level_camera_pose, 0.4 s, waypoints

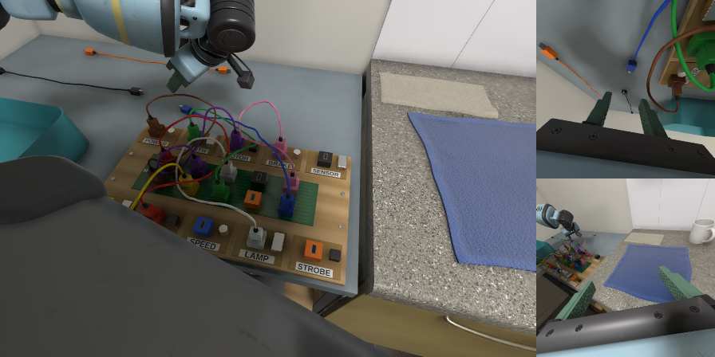R 447 163 15, -34 40 85, 93 -1 38, 110. L -180 309 471, -61 71 35, -50 0 -87, 48. Base. Head 28 55. Camera 1264, 0 82 57, 100 0 0
R612541254466540585593499538110 L455577368439571535450500413048 B500500500 E500500

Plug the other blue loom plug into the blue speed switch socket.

L455585368434563540449501414048
